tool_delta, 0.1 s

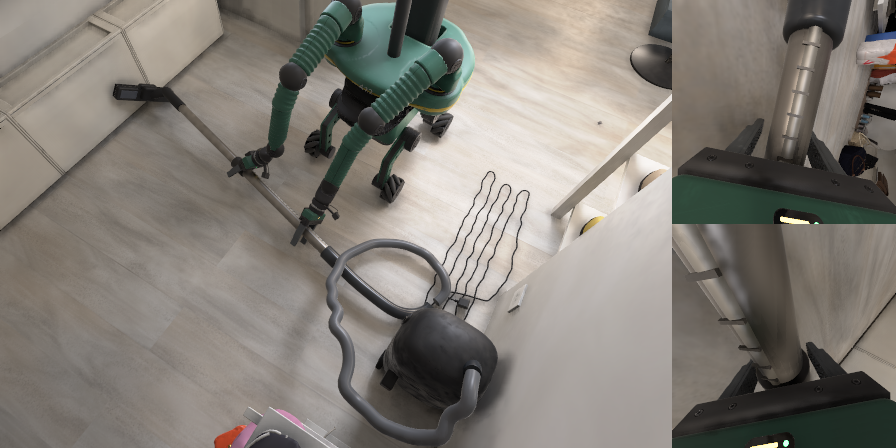R -370 1451 1008, -70 72 5, -60 -54 -59, 75. L -90 1464 686, -46 64 -62, -46 -76 -45, 68. Base. Camera 1514, 4 88 47, 100 -4 0

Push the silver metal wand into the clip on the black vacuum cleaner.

R500501501500501500500 L500501502500500500500 B500500500
